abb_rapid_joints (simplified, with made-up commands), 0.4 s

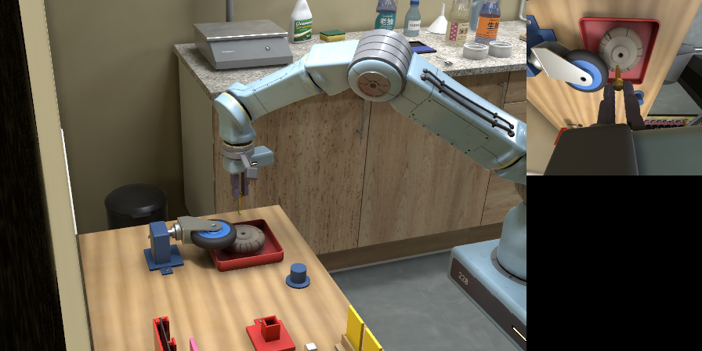R joints 17 53 -32 77 11 69 3, 570 -349 146, 0 0 -100, -97 -23 0, 12. Torso joints 546. Base. Camera 904 829 795, -28 -85 -45, -95 31 2
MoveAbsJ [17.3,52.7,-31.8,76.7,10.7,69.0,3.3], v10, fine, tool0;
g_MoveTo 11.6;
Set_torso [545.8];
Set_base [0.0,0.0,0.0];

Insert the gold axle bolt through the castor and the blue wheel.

MoveAbsJ [23.1,49.3,-18.9,75.9,-1.5,67.2,-33.9], v150, fine, tool0;
g_MoveTo 0.0;
